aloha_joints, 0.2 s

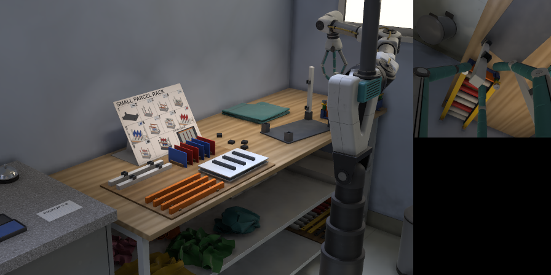R joints 128 75 -123 70 88 -97 -4, 469 -759 278, -4 -15 -99, 100 -7 -3, 45, tips 0 -29 200, 25 14 199, -25 14 199. Torso joints 370. Base. Camera -719 1647 945, 60 -71 -36, -77 -64 0
[2.237, 1.306, -2.142, 1.220, 1.539, -1.689, -0.070, 0.25, 0.000, -0.029, 0.200, 0.025, 0.014, 0.199, -0.025, 0.014, 0.199, 0.370, 0.000, 0.000, 0.000]

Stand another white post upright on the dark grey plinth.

[2.251, 1.294, -2.130, 1.203, 1.538, -1.716, -0.080, 0.26, 0.000, -0.028, 0.200, 0.024, 0.015, 0.199, -0.025, 0.015, 0.199, 0.370, 0.000, 0.000, 0.000]
